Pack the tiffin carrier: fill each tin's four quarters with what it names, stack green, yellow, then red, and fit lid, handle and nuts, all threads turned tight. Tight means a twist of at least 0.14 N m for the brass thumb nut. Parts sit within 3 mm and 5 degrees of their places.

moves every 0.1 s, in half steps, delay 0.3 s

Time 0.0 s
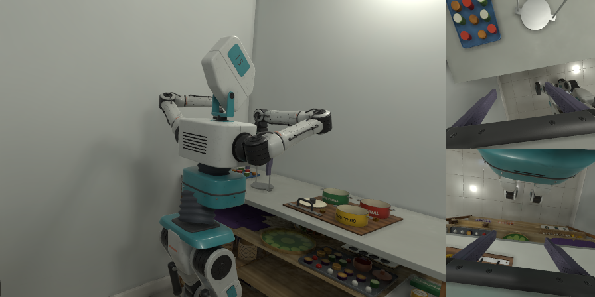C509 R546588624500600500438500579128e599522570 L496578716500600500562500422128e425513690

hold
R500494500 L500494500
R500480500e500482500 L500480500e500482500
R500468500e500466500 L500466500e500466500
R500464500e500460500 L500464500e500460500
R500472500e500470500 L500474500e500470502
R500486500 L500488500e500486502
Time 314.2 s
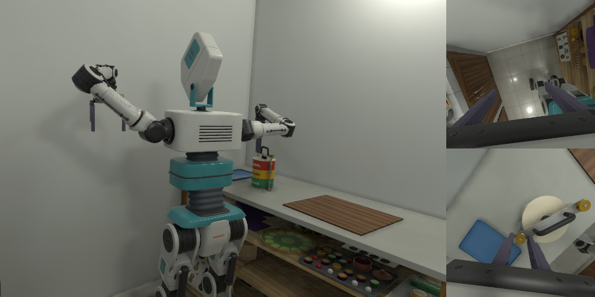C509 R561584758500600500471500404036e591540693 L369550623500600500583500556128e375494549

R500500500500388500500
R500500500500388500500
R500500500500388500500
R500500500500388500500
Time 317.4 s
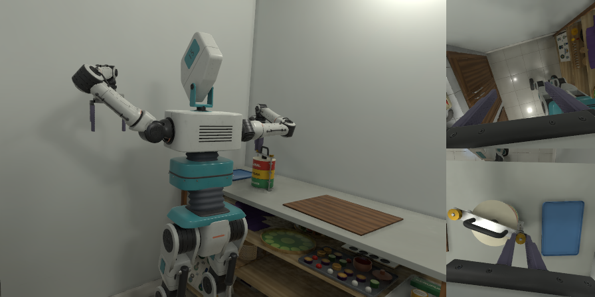C509 R562584758500600500455500590025e591540693 L369549623500600500583500556128e375494549

R500500502500616500500
R500500502500616500500
R500500502500616500500
R500500502500616500500
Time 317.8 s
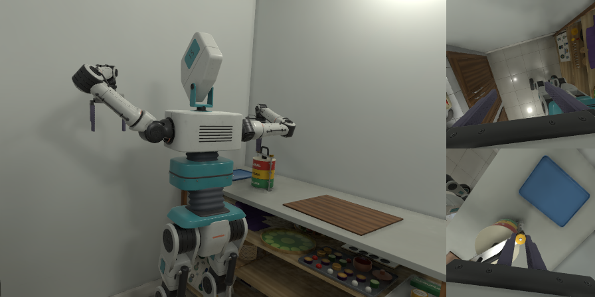C509 R562584758500600499531501595025e591540693 L369549623500600500583500556128e375494549

R500500502500616500500
R500500502500616500500
R500500502500616500500
R500500502500616498500
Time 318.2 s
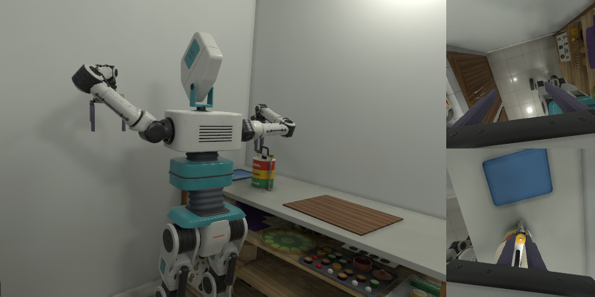C509 R562584758500600499597501525025e591540693 L369549623500600500583500556128e375494549

R500500502500616498500
R500500502500616500500
R500500502500616500500
R500500502500614500500
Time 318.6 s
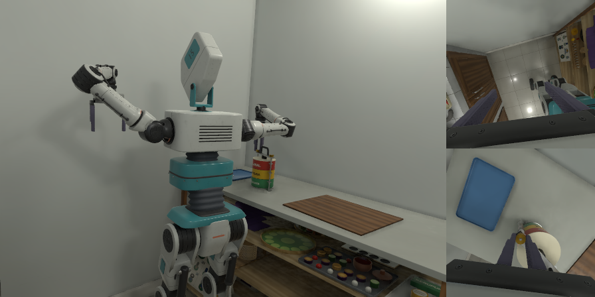C509 R562584758500600499581500441025e591540693 L369549623500600500583500556128e375494549

R500500502500600500500
R500500500500582500500
R500500500500564500500
R500500500500546500500
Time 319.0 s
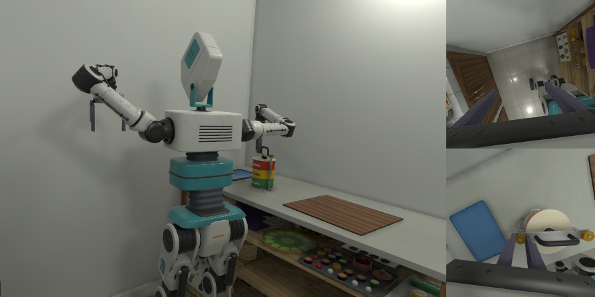C509 R562584758499600499505499400025e591540693 L369549623500600500583500556128e375494549

R500500500500526500500
hold
hold
R500500500500516500500
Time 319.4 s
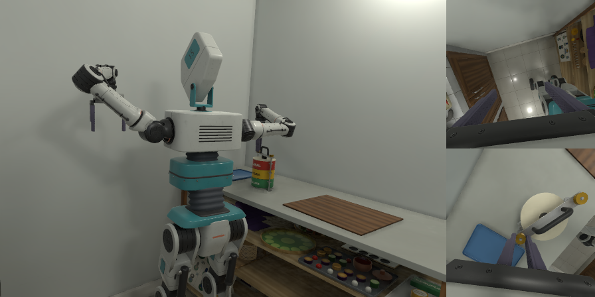C509 R561584758499600500458499409025e591540693 L369549623500600500583500556128e375494549

R500500500500528500500
R500500500500532500500
R500500500500530500500
R500500500500520500500
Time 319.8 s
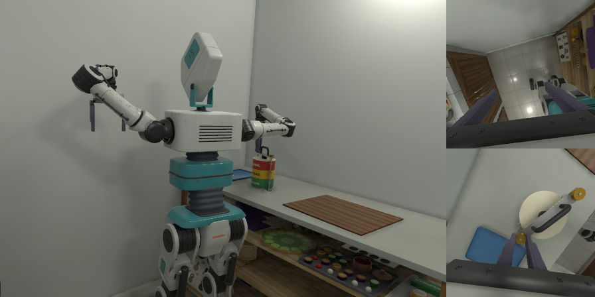C509 R561584758500600500452500412026e591540693 L369550623500600500583500556128e375494549

hold
hold
R500500500500502500513
hold
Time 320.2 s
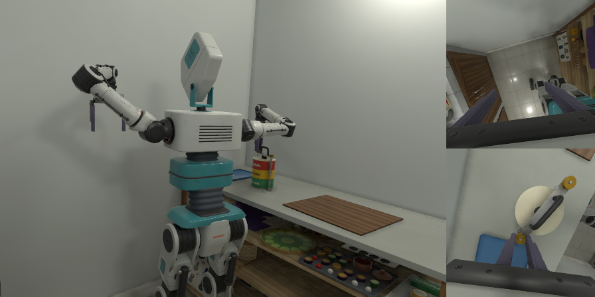C509 R561584758500600500437500422027e591540693 L369550623500600500583500556128e375494549

hold
hold
hold
R500492500
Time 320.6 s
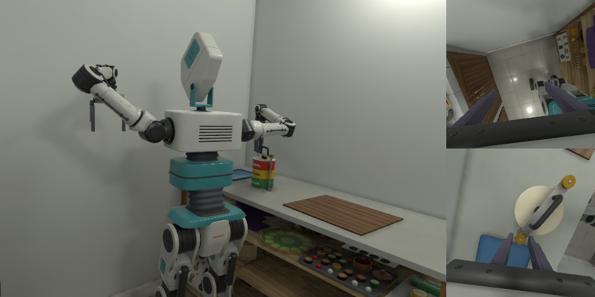C509 R561584758500600500436500423040e591540693 L369550623500600500583500556128e375494549

R500482500
R500474500
R500470500500500500513
R497474497500496500500e494502509
R491486494500494500500e499496504
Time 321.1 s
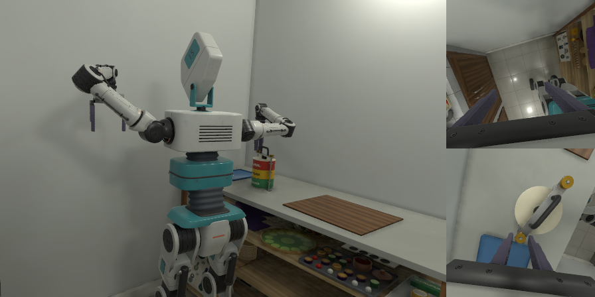C509 R561582758499600500436500423040e590540694 L369549623500600500583500556128e375494549

R490492491500494500500e500498502
R490494491500492500500e499500504
R489492493500492500500e497500503
R487492493500492500500e503484497 Le502500500
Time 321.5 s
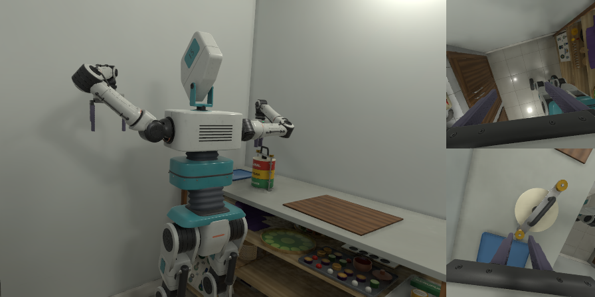C509 R561577758499600500437500422040e589541695 L369549623500600500583500556128e375493549

R487492493500492500500e500488498
R488490491500492500500e500492500
R488490491500492500500e498496501
R486492490498492501500e501484496 Le502500500
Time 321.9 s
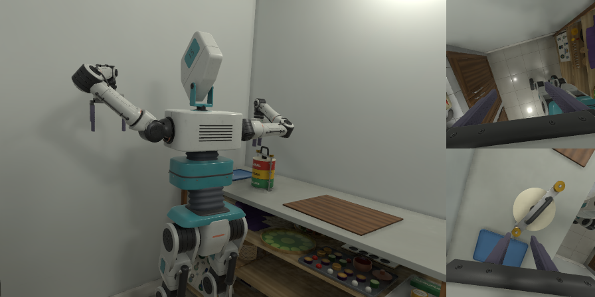C509 R558575756500600500442500418053e589540695 L369550623500600500583500556128e375493549

R482494487498490501517e500486498
R456490471500472502500e500490498
R426490449500452500531e498492500
R419492445500448500500e495492505
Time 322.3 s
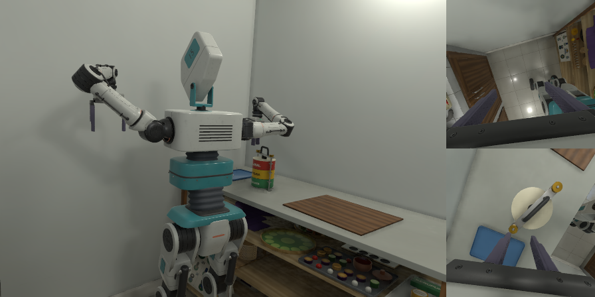C509 R556573754500600500447500415053e589539695 L369549623500600500583500556128e375493549

R429498452500452502531e492492506
R449500465500464502500e493492504
R466500477500476500500e498484501 Le502500500
R482500487
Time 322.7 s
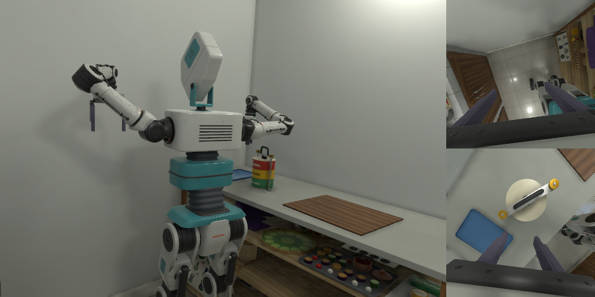C509 R543571746500600500473500404080e589537696 L369549623500600500583500556128e375493549

R491498494498496501500
hold
hold
hold
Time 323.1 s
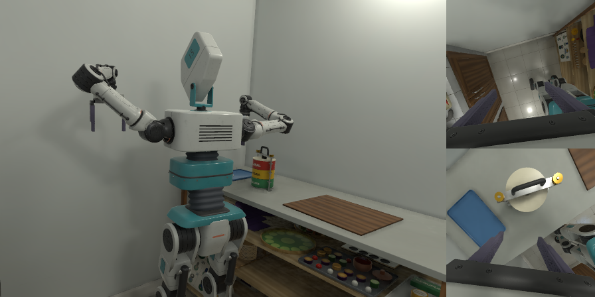C509 R535571741500600501492501400090e588535696 L369550623500600500583500556128e375493549

hold
hold
hold
hold
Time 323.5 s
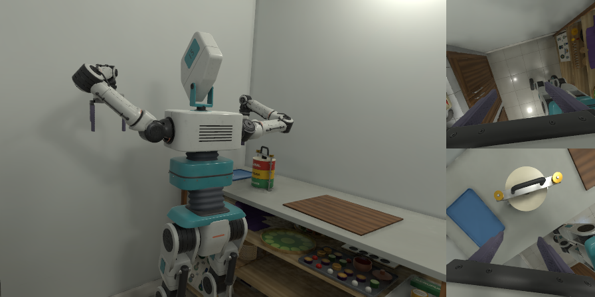C509 R535571740500600499493499400090e588534696 L369549623500600500583500556128e375493549

hold
hold
hold
hold
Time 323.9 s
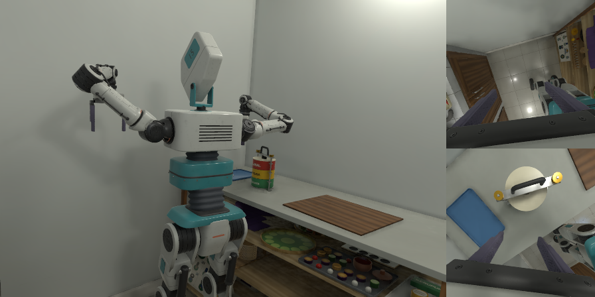C509 R535571740500600499493499400090e588534696 L369549623500600500583500556128e375493549

hold
hold
hold
hold
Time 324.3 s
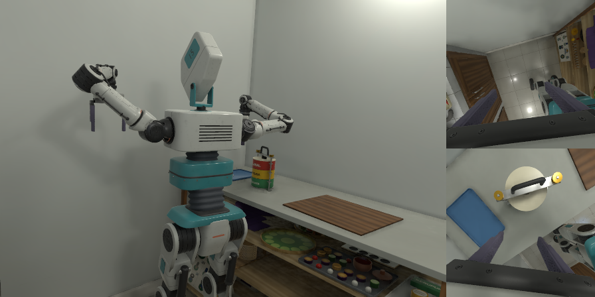C509 R535571740500600500493499400090e588534696 L369549623500600500583500556128e375493549

done
